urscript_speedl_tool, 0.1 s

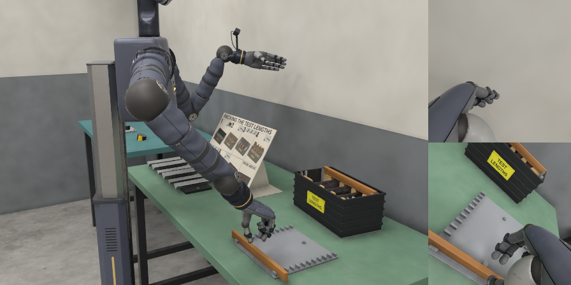R 116 567 1067, 0 100 0, 89 0 46, 23, tips 15 28 124, 24 65 125, 6 66 125, -10 40 66, -22 39 60. L 258 127 1764, 73 24 -64, -66 1 -75, 96, tips 15 12 123, 21 -106 124, 4 -106 125, -13 -107 122, -28 -104 102. Base. Camera 637, 0 26 97, 100 1 0

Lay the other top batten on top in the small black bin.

speedl(in_tool([-0.005, 0.004, 0.082, 0.00, 0.00, 0.00]), a=5) # right
rq_move(194) # right
set_thumb([0.000, 0.000, 0.000]) # right
set_index([0.000, 0.000, 0.000]) # right
set_middle([0.000, 0.000, 0.000]) # right
set_ring([0.000, 0.000, 0.000]) # right
set_little([0.000, 0.000, 0.000]) # right
speedl(in_tool([0.000, 0.000, 0.000, 0.00, 0.00, 0.00]), a=5) # left
rq_move(0) # left
set_thumb([0.000, 0.000, 0.000]) # left
set_index([0.000, 0.000, 0.000]) # left
set_middle([0.000, 0.000, 0.000]) # left
set_ring([0.000, 0.000, 0.000]) # left
set_little([0.000, 0.000, 0.000]) # left
set_base([0.000, 0.000, 0.00])
